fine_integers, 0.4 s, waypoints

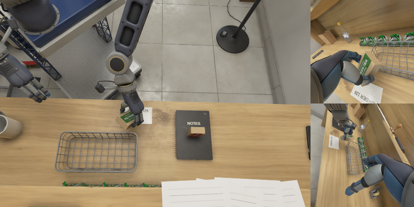R 492 -288 1025, 0 0 -100, 100 0 0, 81, tips 13 -10 103, 18 89 104, 3 90 105, -11 90 102. L 728 -142 883, 4 -44 -90, -100 -7 -1, 49, tips 13 -10 105, 20 -72 105, 6 -72 105, -9 -36 47. Camera 903 -210 1571, -20 25 -95, 70 72 4
49156,-28838,102515,-22207,-22203,24,8060,1251,-1033,10330,1776,8897,10428,329,8961,10529,-1056,8988,10219,72813,-14189,88285,20481,-19069,4808,4896,1279,-1036,10454,2017,-7188,10538,587,-7197,10504,-872,-3638,4709

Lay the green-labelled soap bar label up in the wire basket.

49164,-28832,102511,-22209,-22208,11,8060,1251,-1032,10330,1776,8896,10428,329,8961,10529,-1056,8988,10219,73811,-16858,90614,18727,-23754,1470,3439,1510,-4243,9563,1883,-5595,10359,530,-5482,10122,-871,-3646,4712
